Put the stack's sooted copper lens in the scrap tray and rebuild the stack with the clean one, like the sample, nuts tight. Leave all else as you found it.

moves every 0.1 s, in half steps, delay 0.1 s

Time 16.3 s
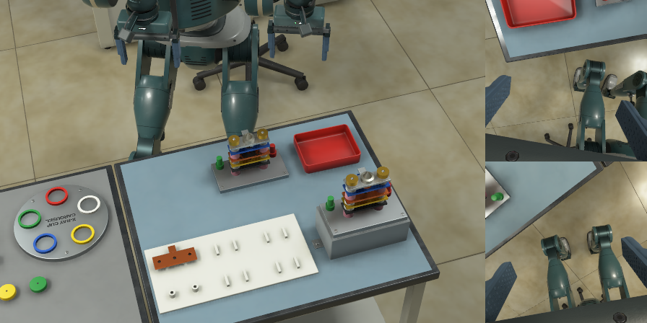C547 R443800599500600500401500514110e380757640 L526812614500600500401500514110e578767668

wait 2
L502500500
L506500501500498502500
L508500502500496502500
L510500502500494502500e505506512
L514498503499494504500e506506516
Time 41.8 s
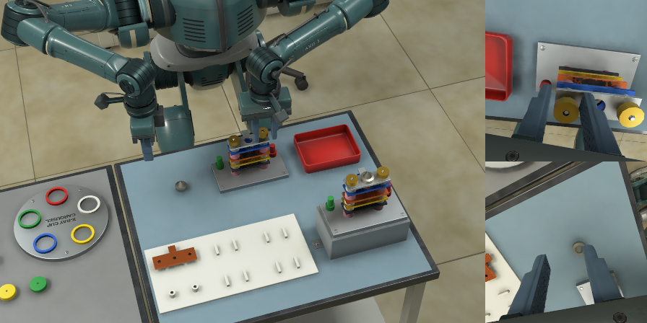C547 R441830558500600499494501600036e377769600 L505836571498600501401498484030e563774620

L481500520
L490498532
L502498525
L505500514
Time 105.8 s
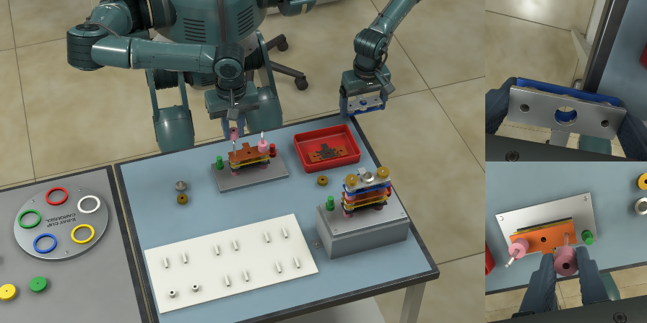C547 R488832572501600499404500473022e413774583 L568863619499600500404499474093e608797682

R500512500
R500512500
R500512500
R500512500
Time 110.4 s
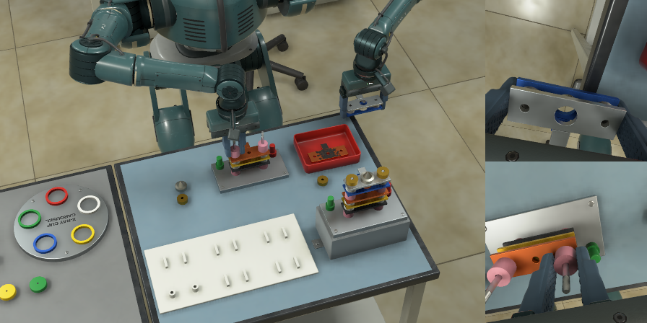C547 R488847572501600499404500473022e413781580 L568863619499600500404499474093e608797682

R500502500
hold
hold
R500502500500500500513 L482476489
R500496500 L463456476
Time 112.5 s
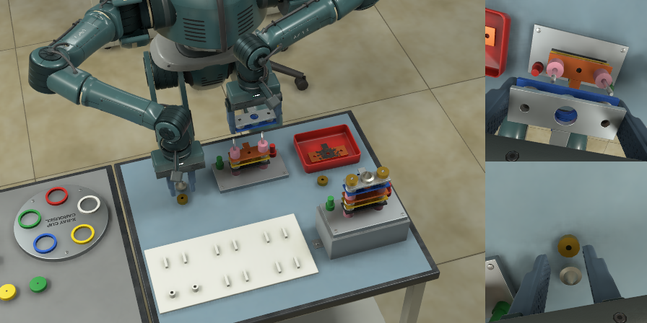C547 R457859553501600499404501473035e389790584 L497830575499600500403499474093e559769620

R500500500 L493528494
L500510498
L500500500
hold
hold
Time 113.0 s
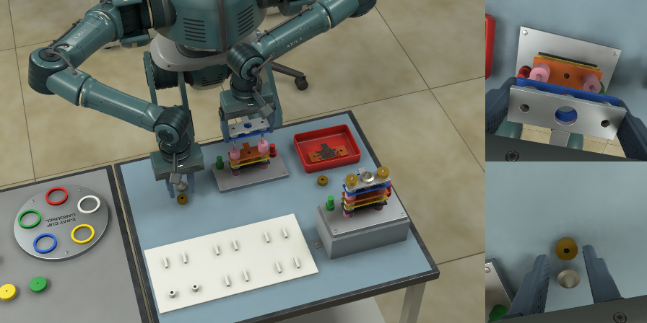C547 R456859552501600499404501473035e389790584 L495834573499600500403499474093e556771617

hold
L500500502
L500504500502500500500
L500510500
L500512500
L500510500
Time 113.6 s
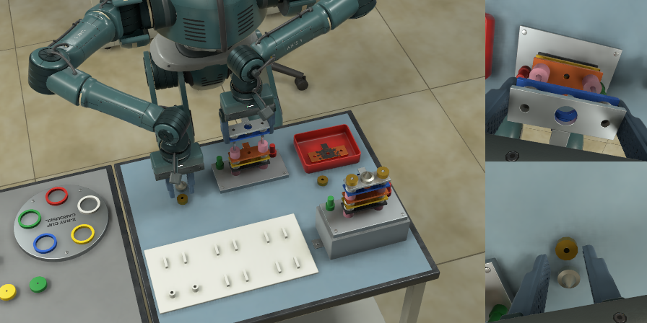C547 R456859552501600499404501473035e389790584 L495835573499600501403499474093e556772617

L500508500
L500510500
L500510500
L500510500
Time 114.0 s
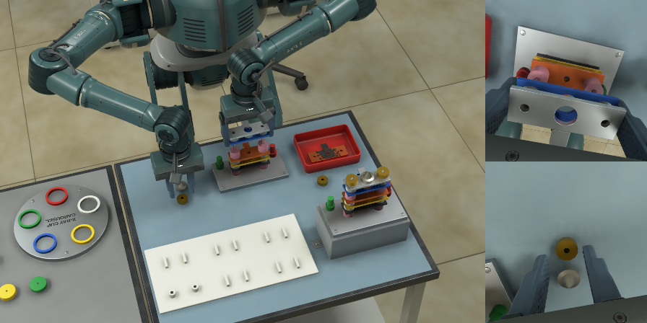C547 R456859552501600499404501473035e389790584 L495838573499600501403499474093e556773616

L500510500e498498500
L500510500
L500510500
L500510500
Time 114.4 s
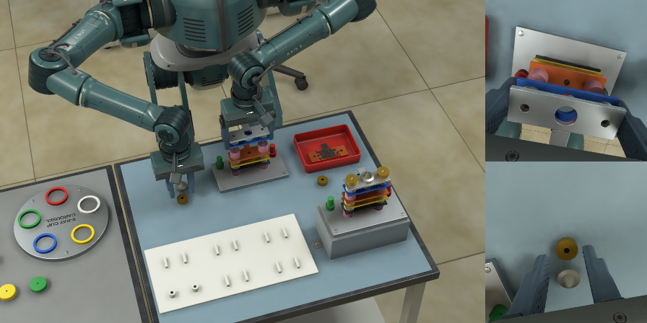C547 R456859552501600499404501473035e389790584 L495840573499600501403499474093e556774616

L500510500
L500510500
L500510500
L500510502
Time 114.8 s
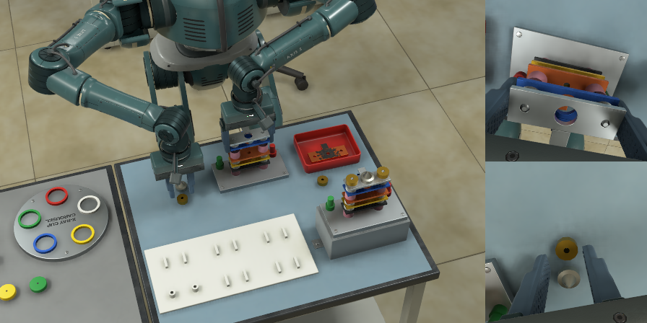C547 R456859552501600499404501473035e389790584 L495842573499600501403499474093e556775616

L500510502
L500510500
L502510500
L500508500
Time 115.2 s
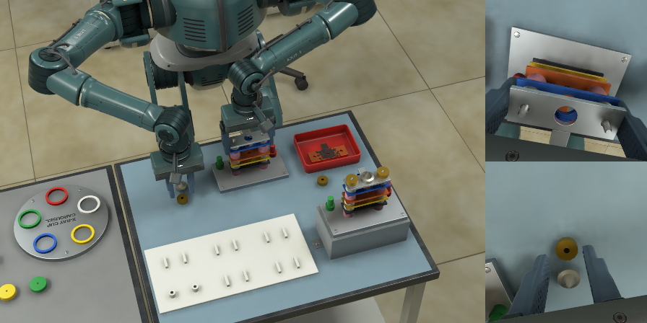C547 R456859552501600499404501473035e389790584 L495845573499600501403499474093e556776615

hold
hold
hold
R500516500
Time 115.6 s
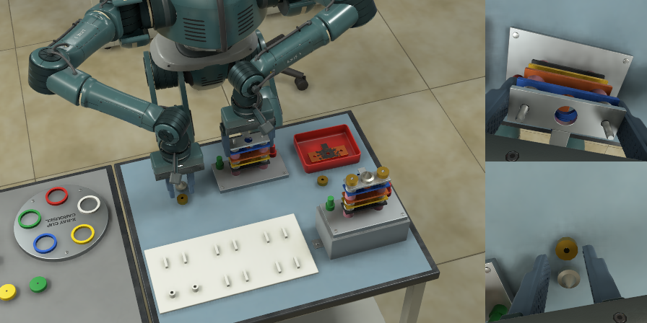C547 R456859552501600499404501473035e389790584 L495846573499600501403499474093e556776615

R500530500
R498534500
R500528500
R500516502
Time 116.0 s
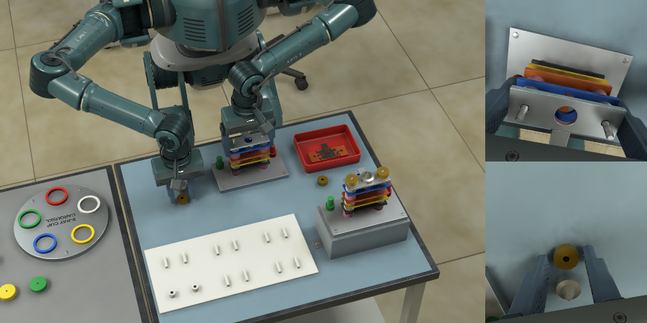C547 R456864552501600499404501473035e389792584 L495846573499600501403499474093e556776615

hold
R500500500
hold
R500500500500500500486
hold
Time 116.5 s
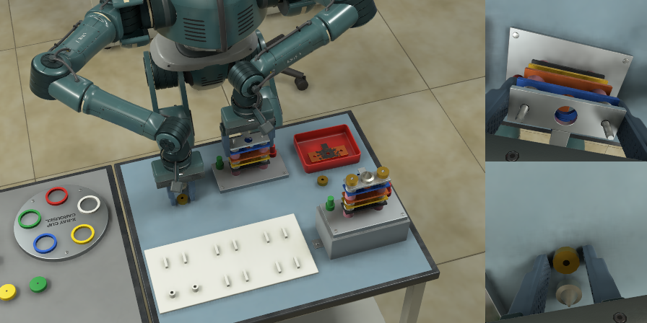C547 R456866552501600499404501473035e389793584 L495846573499600501403499474093e556776615

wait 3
R500500500500500500497
hold
hold
L500500500500500500515
hold
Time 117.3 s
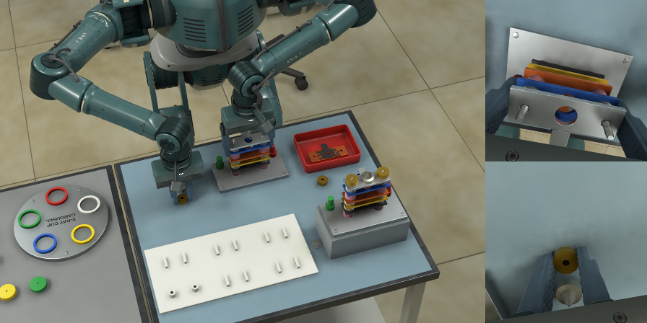C547 R456866552501600499404501473024e389793584 L495846573499600501403499474093e556776615

hold
hold
L500486500
L500460500
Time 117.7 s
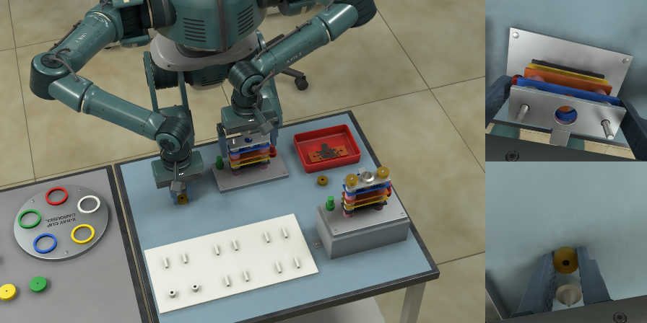C547 R456866552501600499404501473024e389793584 L495846573499600501403499474108e556776615

R502484500 L502430500e498466516
R505458503 L502410500e495458519
R520434511500488500500 L522424495500498500460
R539424524500470500500 L552468488500500500460
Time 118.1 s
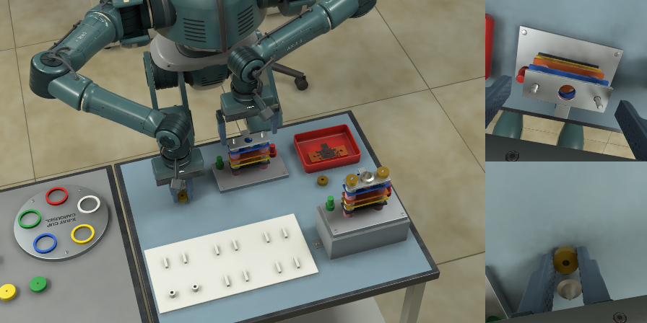C547 R457862553501600499404501473024e389792584 L495833573499600501403499474108e555770618

R555424535500456500500 L579512481500500500460
R564428541500450500500e545462495 L587540481500500500460
R568432542500448500500e553462495 L587552481500500500460
R570432542500448500500e557464496 L587554481500500500460
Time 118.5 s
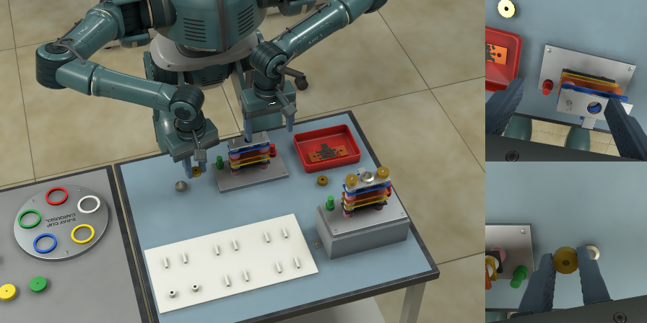C547 R467846559501600499415501448024e395785583 L509832570499600500404499474080e564772621

R569434544500448502500 L586554478500500500465
R568436542500448500500 L586554478
R559454536500456500500 L579556481e534530513
R541488525500472500500 L567558486e526526511
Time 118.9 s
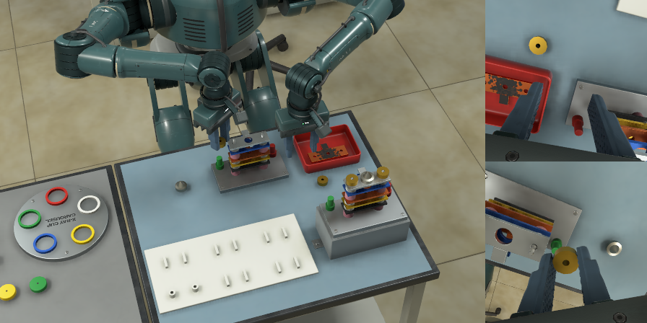C547 R482832568501600499440500420024e407778582 L528844565499600500404499474044e574780624

R521510514500486500500 L546556489e517526504
R509510506 L524554494e511528499
L509538496e503516497
R500500500500500500500
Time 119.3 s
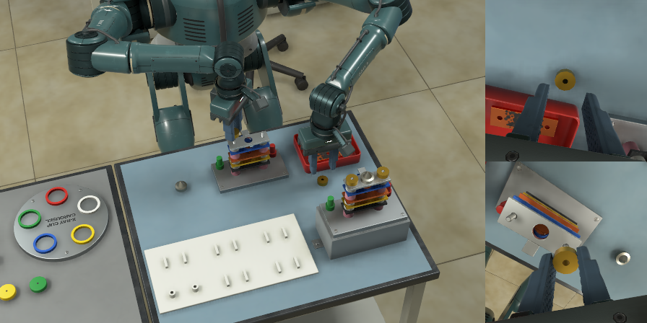C547 R488832572501600499452500412024e412777582 L538856563499600500404499474036e578786624

L500502500
hold
hold
R498502500
R498506500
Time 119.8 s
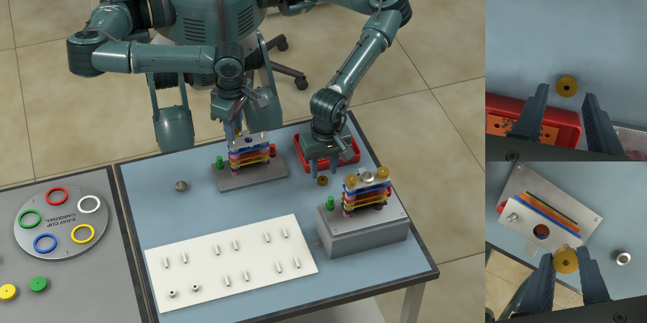C547 R488832572501600499452500412024e412777582 L538858563499600500404499474036e578786624

R500510500
R500512500
R500512500
R500510500
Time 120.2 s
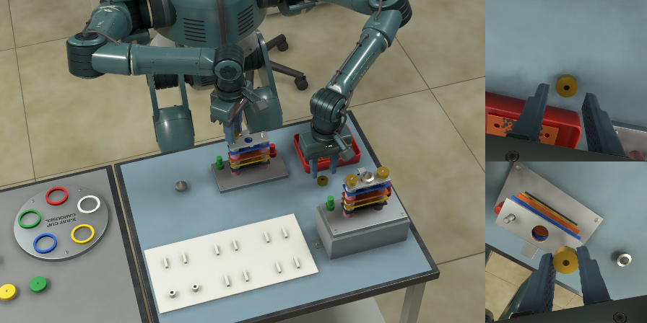C547 R488833572501600499452500412024e412778582 L538858563499600500404499474036e578786624

R500510500
R500510500
R500510500
R500510500
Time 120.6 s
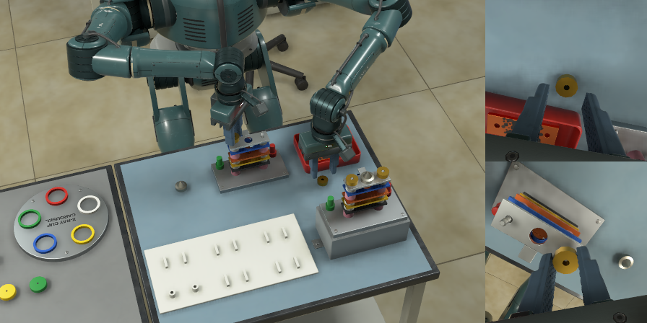C547 R488836572501600499452500412024e412779581 L538858563499600500404499474036e578786624

R500508500
hold
R500500500
hold
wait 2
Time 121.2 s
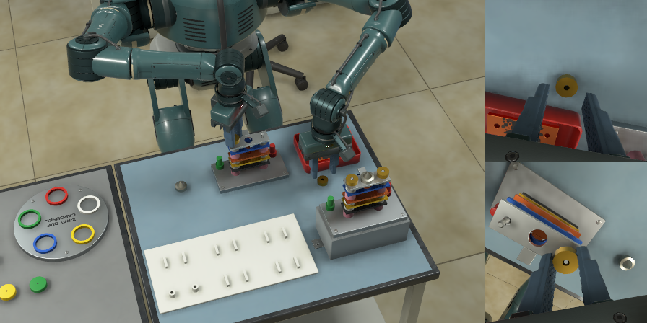C547 R488837572501600499452500412024e412780581 L538858563499600500404499474036e578786624

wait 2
R500500500500546500500
R500500500500592498500
R500500500500614498500e502480507
R500500500502616500500
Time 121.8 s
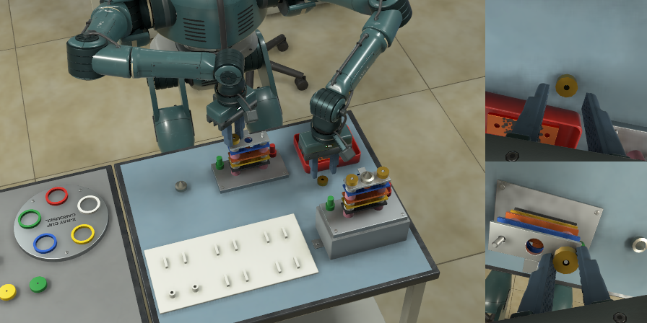C547 R488837572501600499420501439024e412779581 L538858563499600500404499474036e578786624

R500500498502616500500
R500500498500608498506e504478509
R500500498500570500500
R500500498500528500500
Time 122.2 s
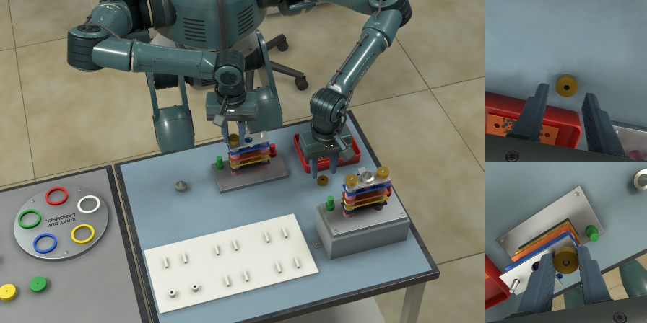C547 R488837571501600499401501513029e413774583 L538858563499600500404499474036e578786624

hold
R501500502 L500502500
R508500508 L500516500
R515502516 L500532500
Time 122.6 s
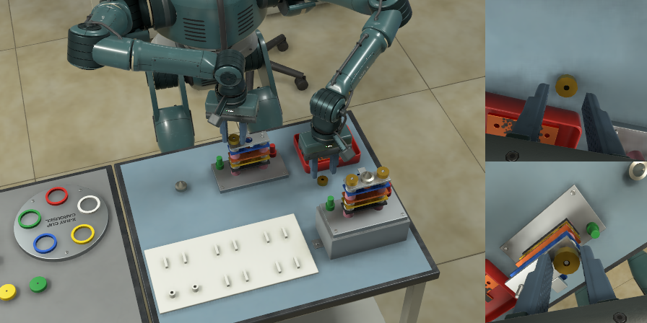C547 R488837572501600500402501518030e413773583 L538858563499600500404499474036e578786624

R507502529 L500536500
R499500535 L500532500
R489500512
R481500477 L500506500500500500485
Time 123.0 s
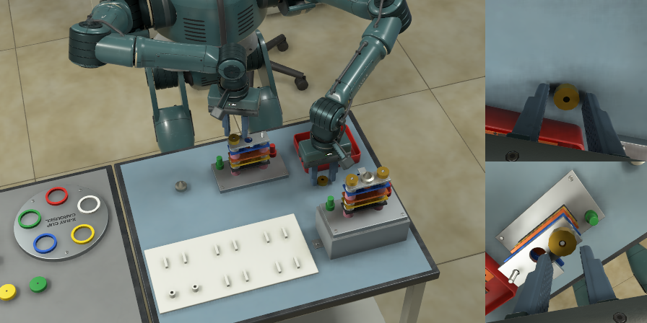C547 R489837577501600500402501518030e414773584 L538865563499600500404499473036e578790623

R480502450
R487500439
R498500452
R515500481
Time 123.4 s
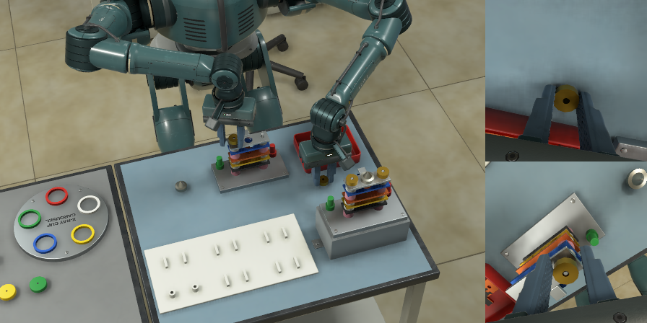C547 R486837567501600500402501518030e411775583 L539865563499600500404499473024e578790623

R525500525
R517500554e511484507
R509500564e500482508
R503500552 L502496500
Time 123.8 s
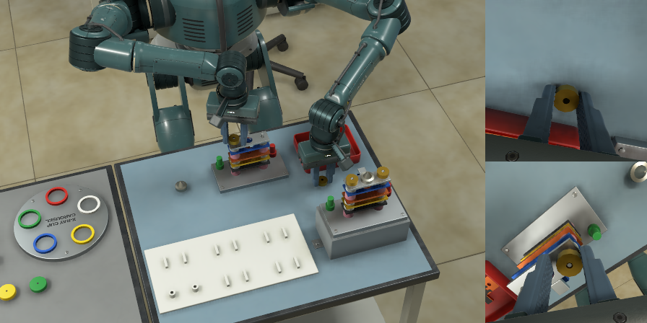C547 R488837573500600499402500518031e414774583 L538865563499600500404499474024e578790623

R490500514 L502472500
R479500476 L500448502
R480500450 L503436505500496500500e503466513
R485500438 L508438508500490500500
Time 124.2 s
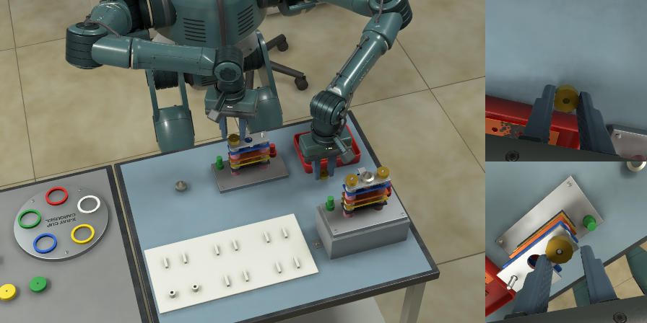C547 R487837574502600500402502517031e412773584 L539858563499600500404499473024e579788624

R499500454 L511448513500478500500
R515500481 L512456517500470500500
R523500522 L517462521500466500500
R518500552 L519462521500464500500
